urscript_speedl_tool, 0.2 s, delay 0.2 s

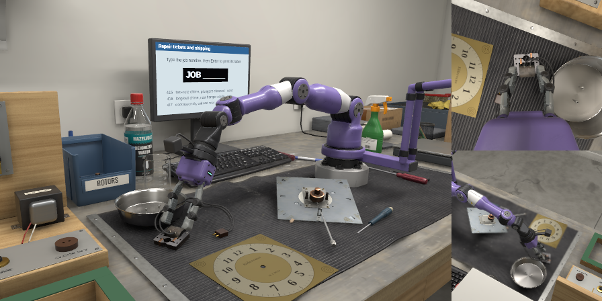R -85 276 635, -30 83 -47, -87 -3 50, 36. Camera 315, 0 22 98, 100 -1 0

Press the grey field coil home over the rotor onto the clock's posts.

speedl(in_tool([0.005, 0.003, 0.008, 0.00, 0.00, 0.00]), a=5)
rq_move(144)
